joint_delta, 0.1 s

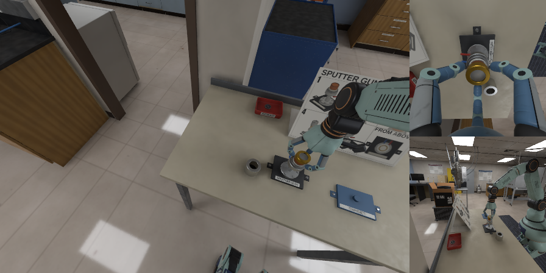R joints -14 15 105 -3 51 -145, 434 108 134, 0 0 -100, -94 34 0, 54, tips 0 -35 146, 30 17 147, -30 17 146. Torso joints 252. Base. Camera 34 249 638, 47 30 -83, 54 -84 0

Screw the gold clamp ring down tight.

R500500500500500497501t500500500i500500500m500500500 B500500500
